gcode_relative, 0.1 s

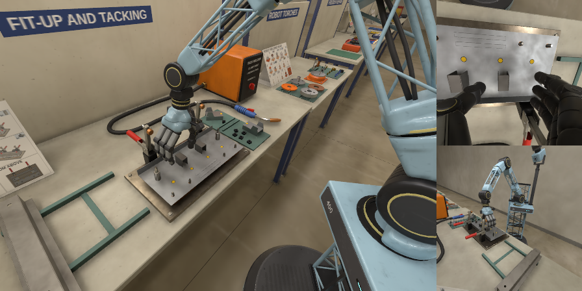R 650 -270 928, 7 12 -99, 56 81 14, 97, tips 0 -61 176, 30 59 178, 0 59 178, -30 59 178. Base. Camera 472 284 1433, 4 -77 -64, -99 -10 5

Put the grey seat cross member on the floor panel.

G91 G1 X11.3 Y22.2 Z8.4 A0.1 B0.4 C-0.1 S97.8
